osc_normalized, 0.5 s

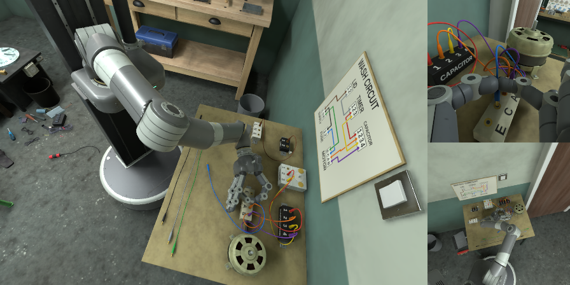R 730 100 64, 80 -55 -22, -55 -83 7, 0, tips 0 -12 158, 30 103 173, 0 6 160, -30 94 177. Base. Camera 706 -200 760, -31 45 -84, 71 70 11

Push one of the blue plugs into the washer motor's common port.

[-0.126, 0.053, -0.019, 0.000, 0.000, 0.000, 1.00, 0.000, 0.006, -0.002, 0.000, 0.000, 0.000, 0.000, -0.007, -0.005, 0.000, 0.000, 0.000, 0.000, 0.000, 0.000]
